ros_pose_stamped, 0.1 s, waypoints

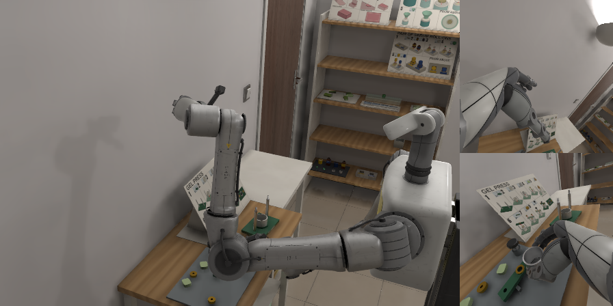R 610 -148 94, 74 22 -63, 28 -96 0, 45, tips 13 19 134, 25 80 135, 7 81 135, -11 47 60. L 651 111 767, -4 -89 -45, -98 13 -16, 104, tips 9 10 133, 25 -112 135, 7 -113 135, -11 -113 131. Base. Camera 101 1242 1252, 34 -83 -44, -92 -39 3
right_pose: {position: {x: 0.6100, y: -0.1477, z: 0.0938}, orientation: {x: -0.895, y: -0.126, z: -0.424, w: 0.062}}
right_gripper: {position: 0.0446}
right_thumb: {thumb_x: 0.0135, thumb_y: 0.0194, thumb_z: 0.1339}
right_index: {index_x: 0.0253, index_y: 0.0800, index_z: 0.1352}
right_middle: {middle_x: 0.0071, middle_y: 0.0805, middle_z: 0.1351}
right_ring: {ring_x: -0.0108, ring_y: 0.0466, ring_z: 0.0605}
left_pose: {position: {x: 0.6515, y: 0.1108, z: 0.7673}, orientation: {x: 0.531, y: -0.665, z: 0.394, w: 0.347}}
left_gripper: {position: 0.1037}
left_thumb: {thumb_x: 0.0088, thumb_y: 0.0099, thumb_z: 0.1331}
left_index: {index_x: 0.0249, index_y: -0.1125, index_z: 0.1348}
left_middle: {middle_x: 0.0065, middle_y: -0.1126, middle_z: 0.1353}
left_ring: {ring_x: -0.0114, ring_y: -0.1133, ring_z: 0.1313}
base: {forward: 0.0000, left: 0.0000, turn_left: 0.000}

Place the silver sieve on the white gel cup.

right_pose: {position: {x: 0.5894, y: -0.2496, z: 0.1008}, orientation: {x: -0.901, y: -0.063, z: -0.428, w: 0.029}}
right_gripper: {position: 0.0298}
right_thumb: {thumb_x: 0.0144, thumb_y: 0.0328, thumb_z: 0.1320}
right_index: {index_x: 0.0246, index_y: 0.0742, index_z: 0.1342}
right_middle: {middle_x: 0.0069, middle_y: 0.0736, middle_z: 0.1334}
left_pose: {position: {x: 0.6519, y: 0.1111, z: 0.7669}, orientation: {x: 0.531, y: -0.666, z: 0.394, w: 0.347}}
